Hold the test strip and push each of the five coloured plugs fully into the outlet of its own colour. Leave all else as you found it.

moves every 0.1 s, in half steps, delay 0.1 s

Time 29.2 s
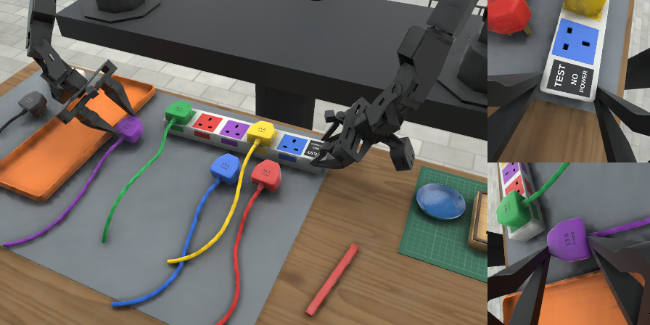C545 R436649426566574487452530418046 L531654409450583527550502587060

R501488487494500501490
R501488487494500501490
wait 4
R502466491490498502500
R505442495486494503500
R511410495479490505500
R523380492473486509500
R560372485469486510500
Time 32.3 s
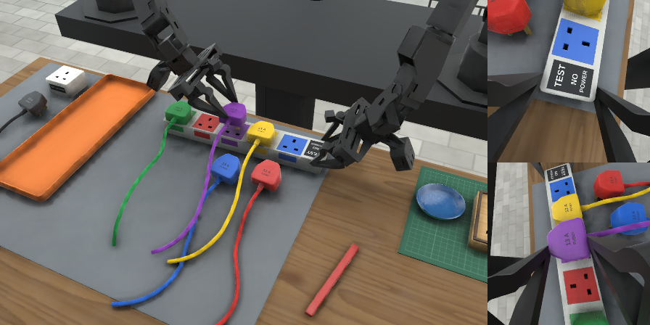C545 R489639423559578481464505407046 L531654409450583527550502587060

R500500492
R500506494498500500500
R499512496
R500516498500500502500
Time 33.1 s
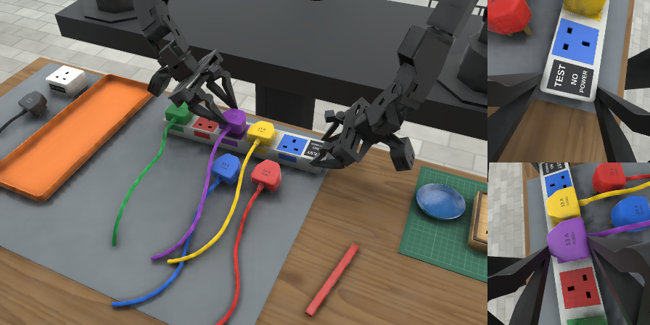C545 R489643423559579480463505407046 L531654409450583527550502587060

R501524504504496499500
R503552512510496500500
R501588531515494502500
R500616549520492507500
R499614556
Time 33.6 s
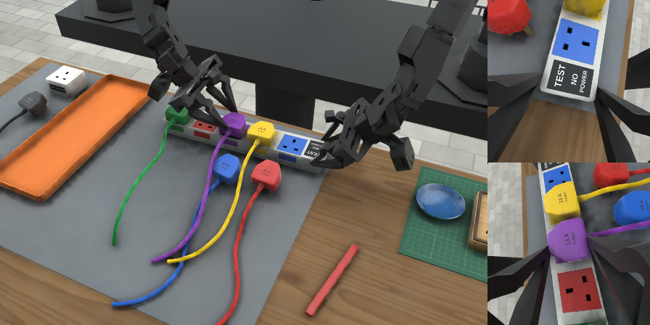C545 R489645422560578482463507407046 L531654409450583527550502587060

R500594551
R504476491495500497500
hold
hold
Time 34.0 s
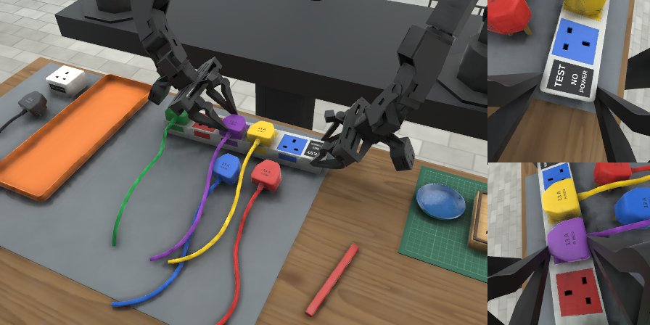C545 R489646422561577482464507407046 L531654409450583527550502587060

hold
hold
R504476491496500499514
hold
hold
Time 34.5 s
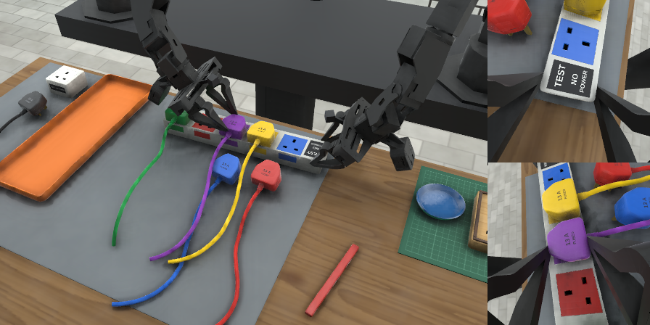C545 R489646422561577482464507407048 L531654409450583527550502587060

hold
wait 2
R500462492 L493492496499500502510
R491448496494500500506 L492492494
R470432505494502500500 L492484492499500504500
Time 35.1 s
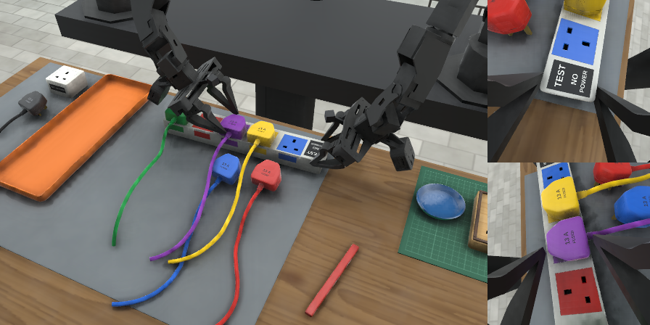C545 R489646422561578482464507407060 L531654409450583527550502587064

R446418513 L491472488497500505500
R412422526491504498500 L492452483
R382438538492504500500 L487434472497500505497
R364456548492504500500 L465428451506502500500
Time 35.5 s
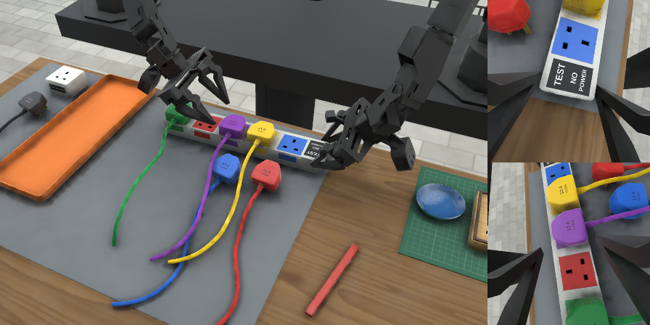C545 R482641426559578482464507407066 L532654409451583527550501587066

R359468556492506500500 L443436428516504496500
R378482555494506500500 L418446403524506490500
R404496546 L410466395529510485500
R442518533498504499500 L414482410525512485500
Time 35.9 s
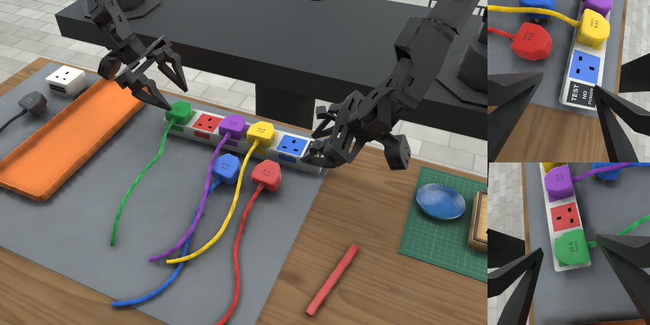C545 R460640435558579480462504408066 L525645400453581535550492586063

R474532519500502500500 L428494435518512489500
R496528507 L450504465
R505526505 L466504486502504501500
R507514502 L479500497
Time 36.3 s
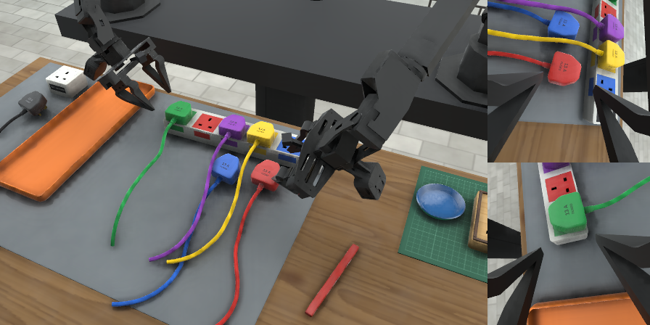C545 R453645439557579480461505408066 L513646389462579548553476581063

hold
L487490497
hold
hold
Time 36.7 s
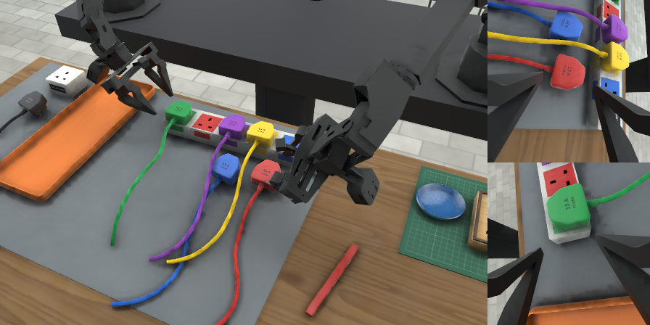C545 R453647440558579480461505408066 L512647389462579548554476581063

R507498494496498499500 L485494499
R512502489 L482502502497502505500
R517508484496500499500 L476512510
R521514478 L473518515497504505500
R528514472 L472512513
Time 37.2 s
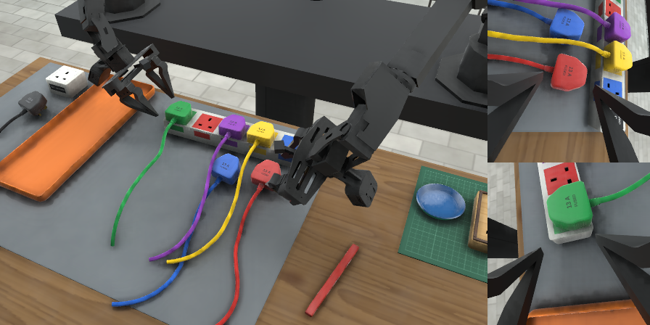C545 R454649440558579480462505408066 L512649390462579548554476581063

R534514471 L478506510
R539510474
R548510484
R544508495498496499500
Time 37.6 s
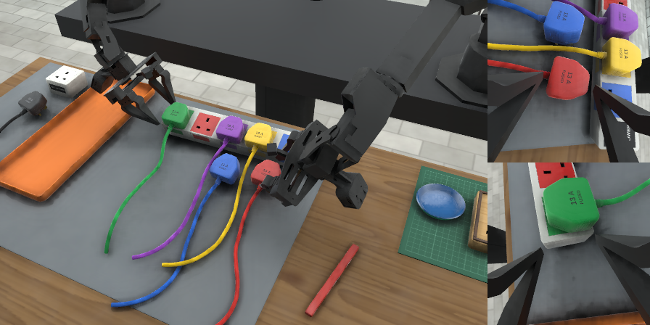C545 R455651435557579477459504409066 L509652392463579549555477580063

R543506506498492499460 L491488496497500505460
R539506509500492500460 L491488496497500505460
R528502505500496500460 L491488496497500505460
R516494498498498500474 L491488496497500503490
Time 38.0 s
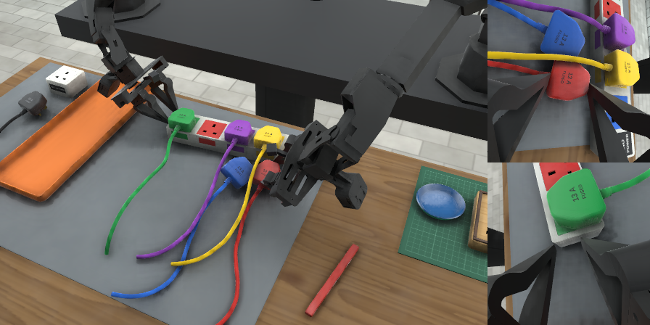C545 R459653435558579478460504409026 L509652392463579549555477580047

L491488496499500502490
L491488496499500502490
hold
hold
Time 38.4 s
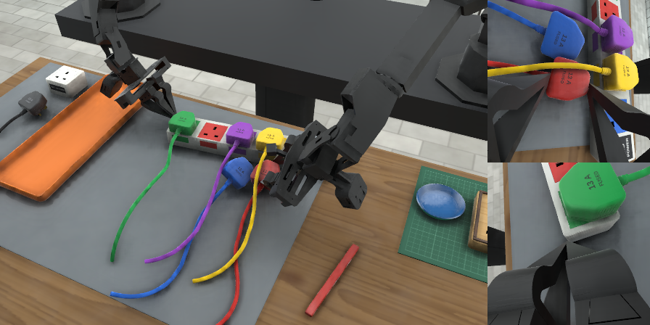C545 R460654436557579479460504408000 L509652392462579549555477580046

hold
hold
hold
hold
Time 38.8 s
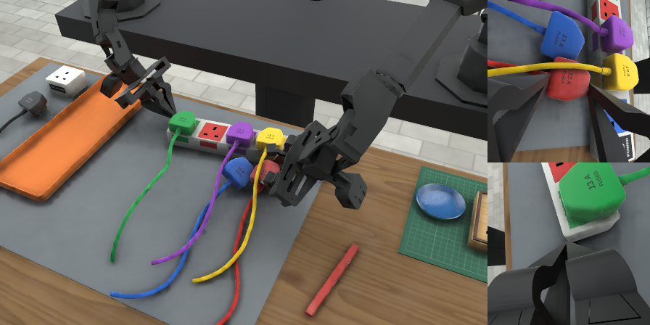C545 R460654436557579479460504408000 L509652392463579549555477580046

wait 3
R500478494496498499500
R493470496494498500540
R484468487493496498540
R478468477495494497540
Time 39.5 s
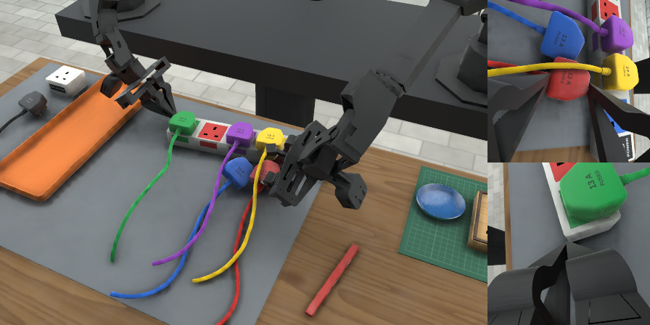C545 R460654436557579479461504408000 L509652392463579549555477580046

R476464463496490499535
R480462451496488499500
R487470456496488499500
R492480467496490501500
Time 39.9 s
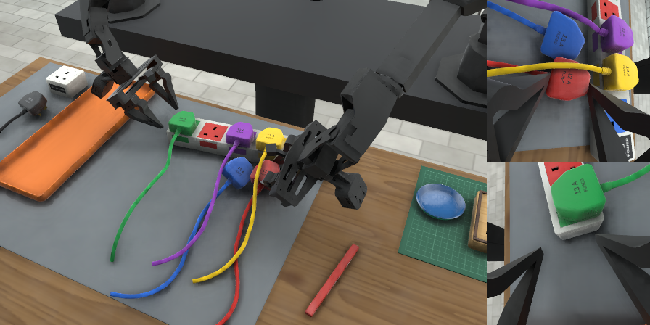C545 R456651433559579482465504407066 L509652392463579549555477580046

R496484476
hold
hold
hold
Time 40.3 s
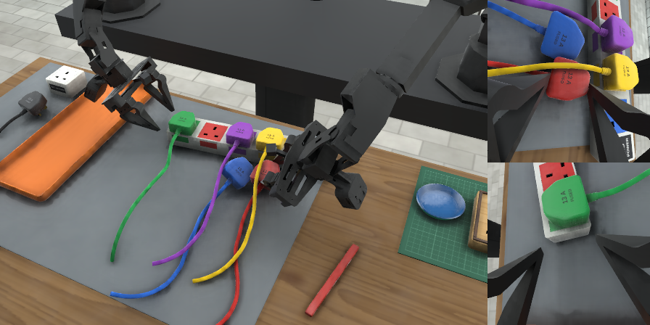C545 R455650430559579484469504405066 L509652392463579549555477580046

R505488488
R511490487497498497500
R516492482497500497500
R523492478
R533496475
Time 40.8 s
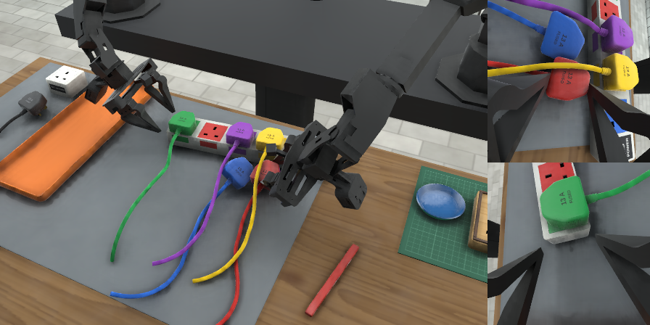C545 R456650429559579484469504405066 L509652392463579549555477580046

R539500474
R539502474
R532500478
R520494481
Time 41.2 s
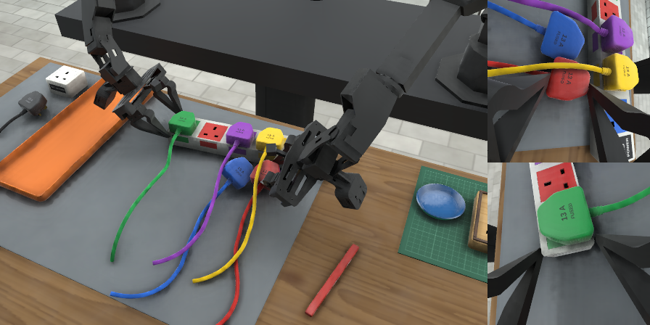C545 R462653427559579485469505405066 L509652392463579549555477580046

R510490483496502499460
R506488484496502499460
R504486484496502499490
R504486484496502499490
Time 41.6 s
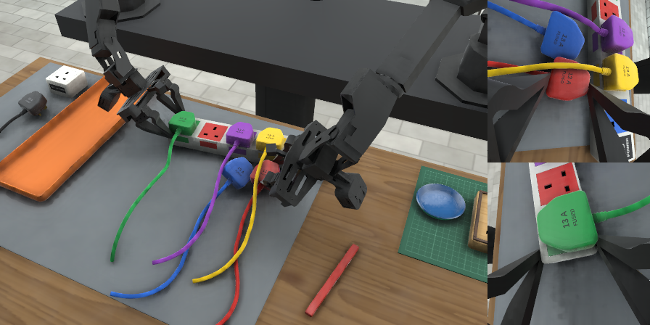C545 R462653427559579485469505405060 L509652392463579549555477580046

R504486484496502499490
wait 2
L489470490493500504500
L490454484485500499500
L498446476472500488500
L508440467459500475500
L511432462452500473500
L509424463453500477500
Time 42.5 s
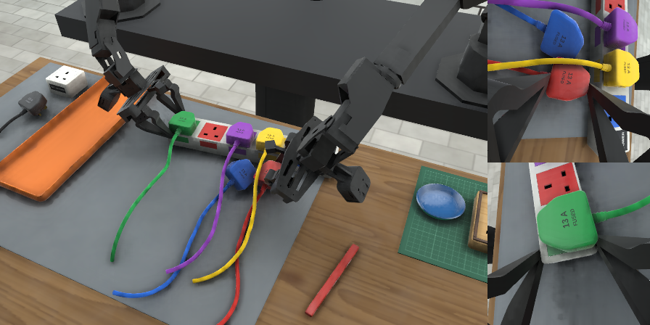C545 R462653427559579485469505405060 L511651391470586542553478582046

L499406471464500488500
L488390484475498500500
L465384515487496514500
L440388550492494525500
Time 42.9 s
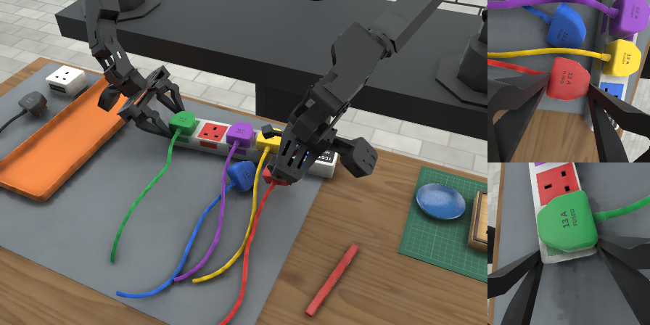C545 R462653427559579485470505405060 L514645388483595526550486586046

L408402585495492536500
L386424613495492545500
L375454628496492548500
L375482628497490548500
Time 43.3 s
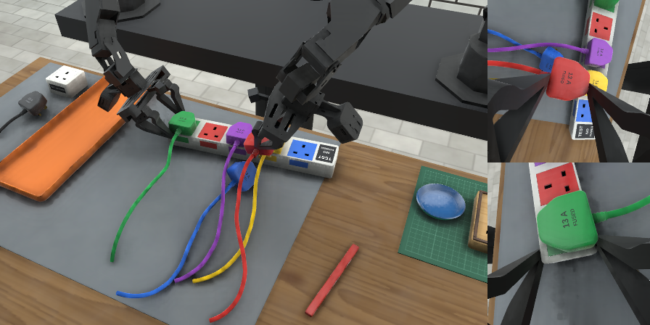C545 R462653427559579485470505405060 L501634400468592522546495588046

L388496614498490544500
L403502592497490538500
L433516562498494527500
L459526535
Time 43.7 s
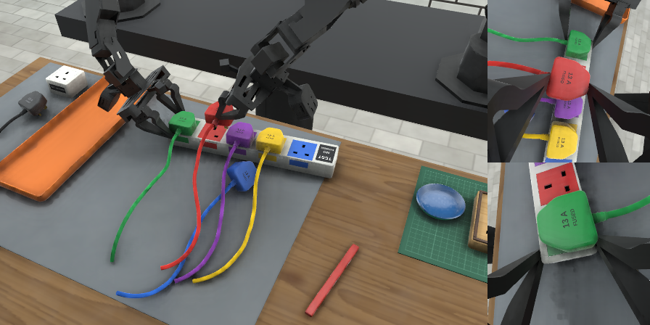C545 R462653427559579485470505405060 L486635417450584520543505590046

L481522513500496510500
L490512500
L494502500499498504500
hold
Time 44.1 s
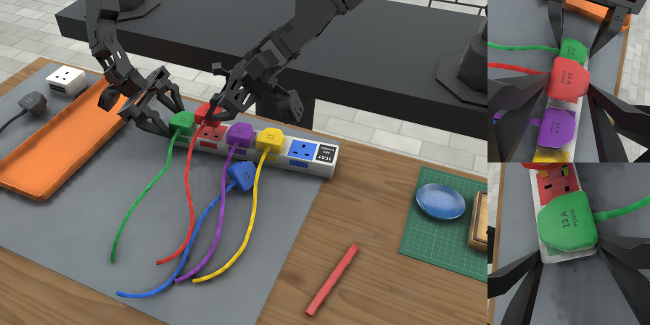C545 R462653427559579485470505405060 L481640421444581518541507591046

hold
hold
hold
hold
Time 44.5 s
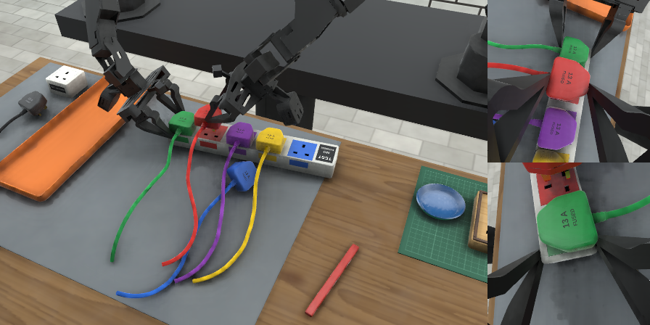C545 R462653427559579485470505405060 L481641421444581518541507591046

hold
hold
hold
hold
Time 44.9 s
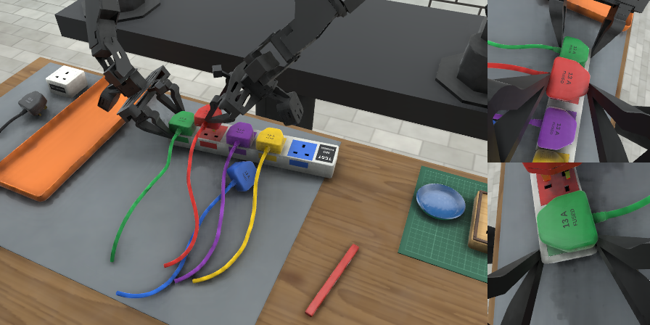C545 R462653427559579485470505405060 L481641421444581518541507591046

hold
hold
hold
L497494503500502502500
L497500505
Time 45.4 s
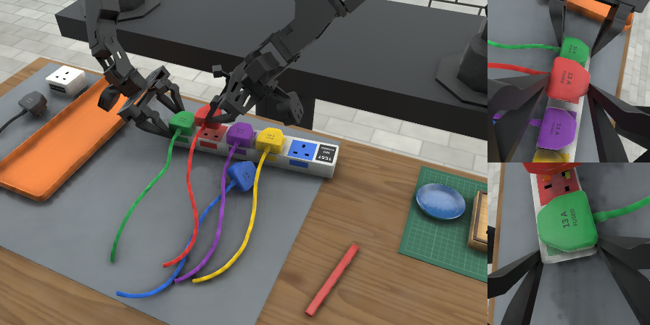C545 R462653427559579485470505405060 L481641421444581518541507591046

L498506507502502500500
L500510506501502498500
L501514506501502498500
L500514506501502498500
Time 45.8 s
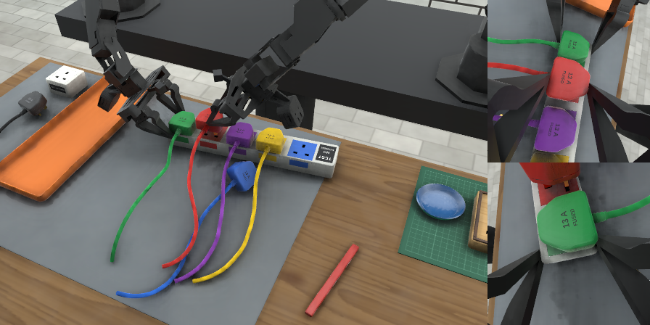C545 R462653427559579485470505405060 L482643422446582519541506591046

L500510506
hold
hold
hold
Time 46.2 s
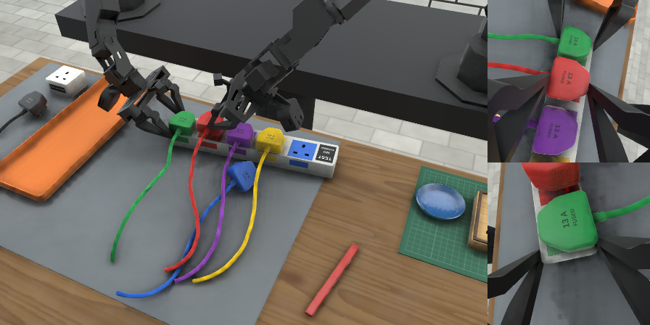C545 R462653427559579485470505405060 L482645422446582520541505591046

L502524510499502496500
L510552514500502490500
L526588522502504483500
L543614533504508476500
L548612535
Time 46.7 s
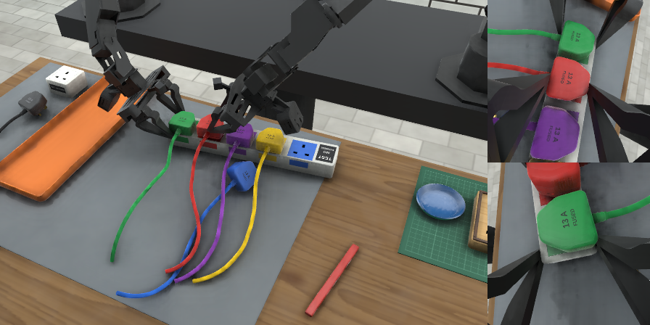C545 R462653427559579485470505405060 L482647421447582519541505591046

L543594533505506478500
L517540518502504491500
R502482491496500499500 L491476496499500504500
hold
L491476496
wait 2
L491476496499500504514
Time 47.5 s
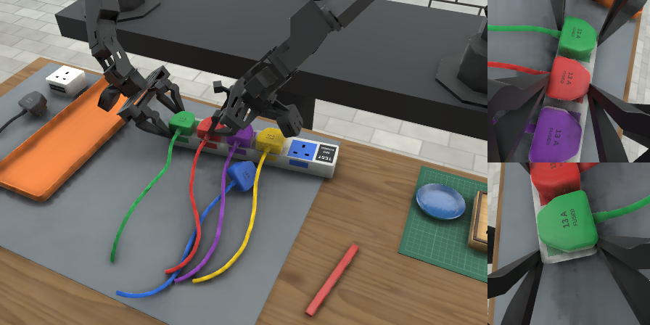C545 R462653427559579485470505405060 L482649422447582520541505591046

hold
hold
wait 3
L496462493
L501448487498500507503
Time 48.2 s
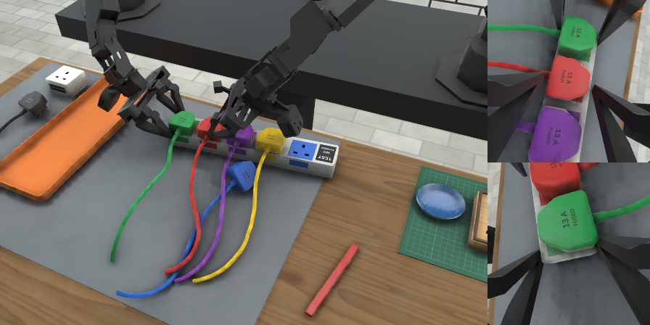C545 R462653427559579485470505405060 L482649422447583520541505591060

L511428468500504506500
L521412443504510507500
L539426408512520505500
L556450375517526502500
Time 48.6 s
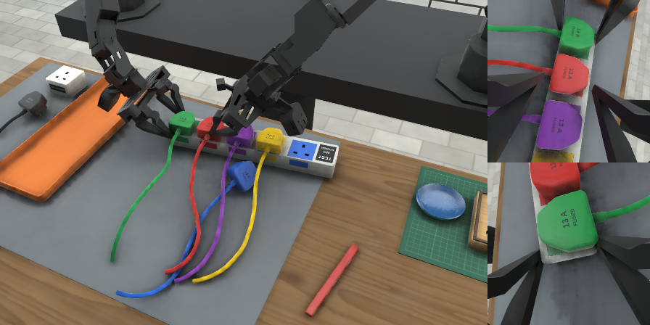C545 R462653427559579485470505405060 L485646420449583522544503590060

L563462355521532501500
L567480354522532499500
L557490381520530499500
L540494414515524501500
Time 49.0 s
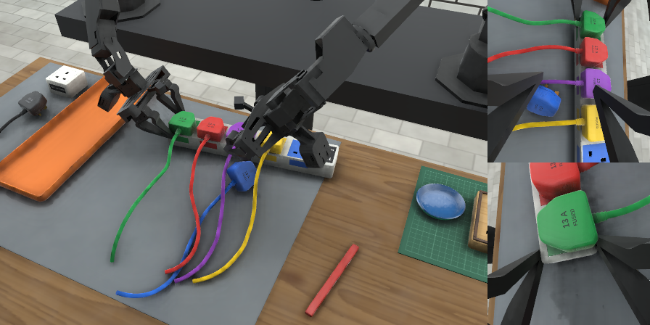C545 R462653427559579485470505405060 L495641400455580539558494581063

L516498457509516502500
L497500488
hold
L486490503500502506500
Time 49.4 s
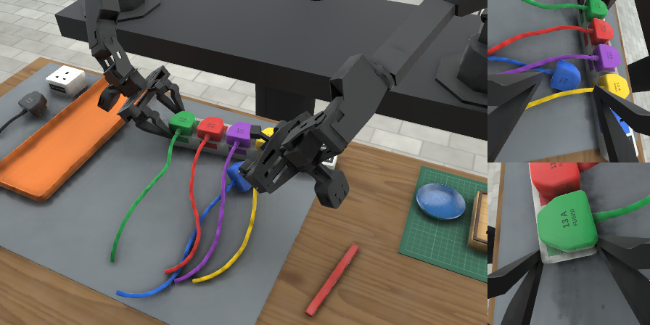C545 R462653427559579485470505405060 L501643389460577550566487574063

L488486501500502506500
hold
L491488498
L493494504497502505500
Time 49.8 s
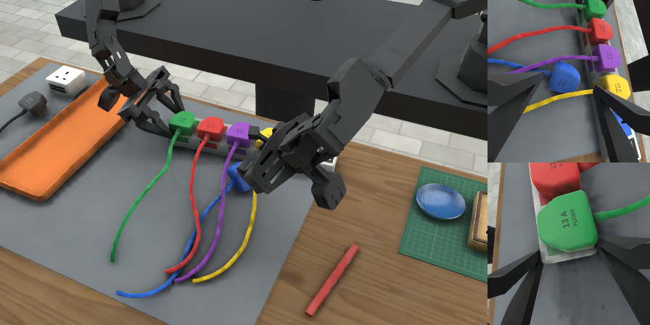C545 R462653427559579485470505405060 L500644390460577550567487573063

L490504511496504507500
L486520520492506510500
L482532525489508513500
L481536523489508513500
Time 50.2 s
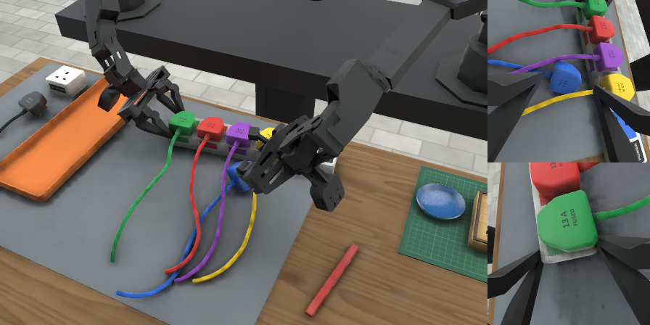C545 R462653427559579485470505405060 L500646391459577549569491572063

L486534518490506511500
L492524508
L496520507
hold
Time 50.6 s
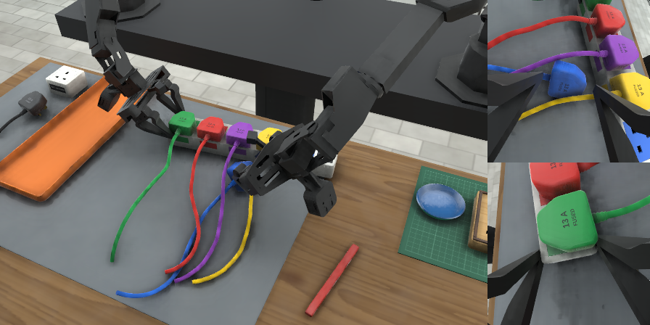C545 R462653427559579485470505405060 L498651393456577547571497571064

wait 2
L497506505499504502500
L497502505498502500500
L499506504
L499510504496504501500
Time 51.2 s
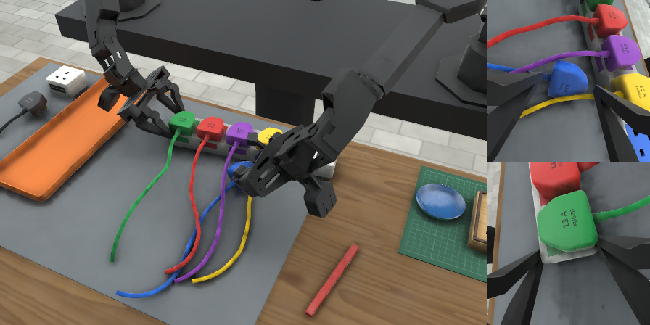C545 R462653427559579485470505405060 L498651393456576547570497571064

L499512504
L499514504494506501500
hold
L499514504494506501460
L499514504494506501460
L499512504494506501460
